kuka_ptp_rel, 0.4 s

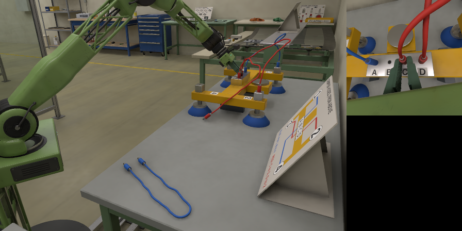R joints -9 49 78 -58 41 96, 1113 31 153, 49 -48 -73, -70 -71 0, 14. Torso joints 569. Base. Camera 203 -1044 533, 39 83 -40, 90 -44 -4

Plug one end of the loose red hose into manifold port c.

PTP_REL {A1 0.06, A2 -0.03, A3 0.04, A4 0.09, A5 -0.19, A6 0.00}
GRIP(28.2)
